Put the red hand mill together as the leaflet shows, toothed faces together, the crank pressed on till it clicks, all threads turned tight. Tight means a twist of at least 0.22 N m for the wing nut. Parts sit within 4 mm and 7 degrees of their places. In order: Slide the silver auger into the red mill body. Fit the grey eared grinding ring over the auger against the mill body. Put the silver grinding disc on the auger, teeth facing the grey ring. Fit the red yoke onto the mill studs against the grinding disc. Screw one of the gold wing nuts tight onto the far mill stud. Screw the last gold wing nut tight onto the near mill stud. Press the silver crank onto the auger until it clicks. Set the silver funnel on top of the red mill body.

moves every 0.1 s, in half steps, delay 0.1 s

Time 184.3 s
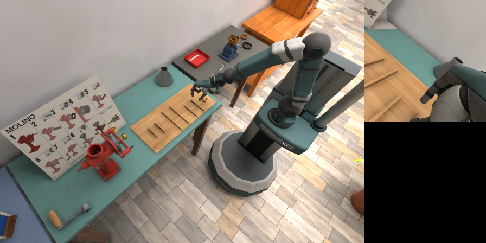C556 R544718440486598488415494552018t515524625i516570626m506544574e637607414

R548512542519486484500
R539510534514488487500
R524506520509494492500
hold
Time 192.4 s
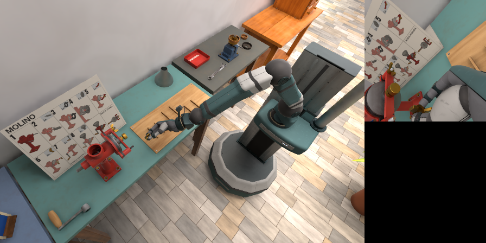C556 R478698357429504430448565556004t515533624i516560625m507545563e600628393

R463500464
R480500481500498500500
hold
R500500500
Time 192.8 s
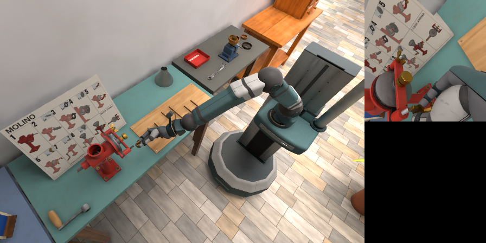C556 R472698350430502429447566554004t515533624i516560625m507545563e597631391

R500500500
hold
hold
R492492503505498503500
R485484505507498505500
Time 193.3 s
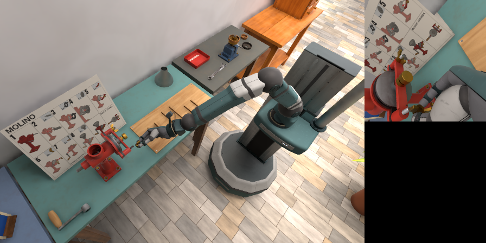C556 R472698350430502429447566554004t515533624i516560625m507545563e596631391

R486488503
R491496497
R493500493498500500500
R493500493498500498500
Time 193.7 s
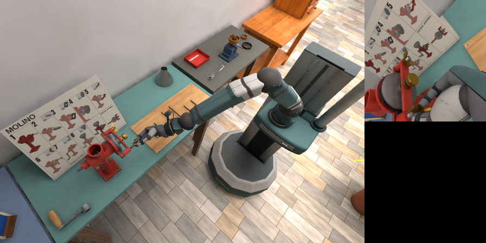C556 R470696351431503428445563555004t515533624i516560625m507545563e596632391

R493498493
R495498493
hold
hold
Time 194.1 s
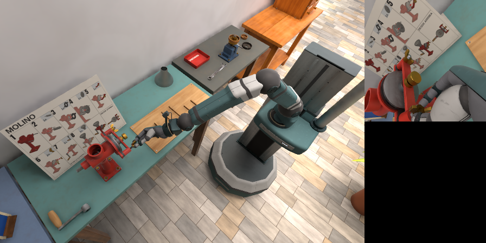C556 R468696349431503428446564554004t515533624i516560625m507545563e595633390

hold
R495500497
R493500493498500500500
R492500491
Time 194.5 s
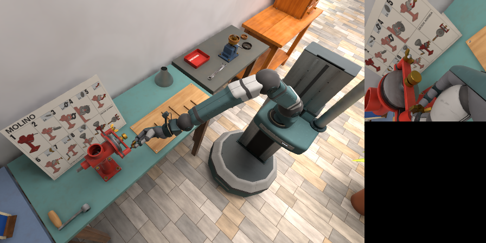C556 R468696349431503428446564554004t515533624i516560625m507545563e594634390

R495500495t500509497i501491497
R495500497t500503499i500497499
R497498496t500499500i500501500
R498498498t500497500i500503500
